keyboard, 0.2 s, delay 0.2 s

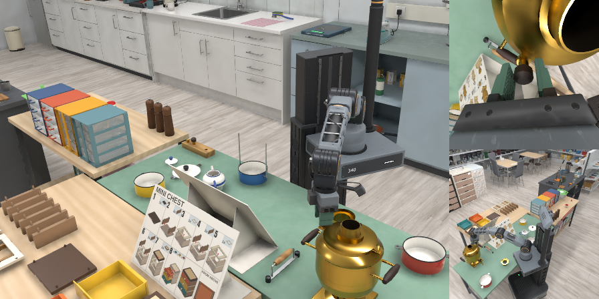R 250 811 1125, 0 100 0, 10 0 -100, 34. Base. Camera 1816, -3 45 89, 100 6 0

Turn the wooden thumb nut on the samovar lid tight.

> q22 x15
